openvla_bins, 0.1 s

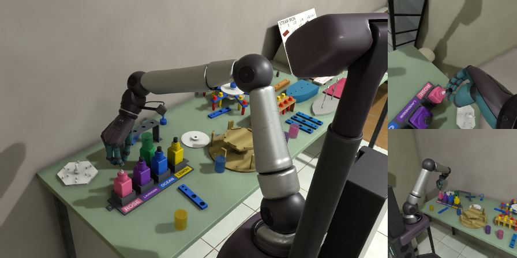R -219 94 1119, -6 82 56, -54 45 -71, 7, tips 15 35 124, 24 57 126, 6 57 126, -10 42 57, -22 41 52. Base. Camera 880, 5 -83 -56

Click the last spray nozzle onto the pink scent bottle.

128 128 128 128 128 128 0 128 128 128 128 128 128 128 128 128 128 128 128 128 128 128 128 128 128
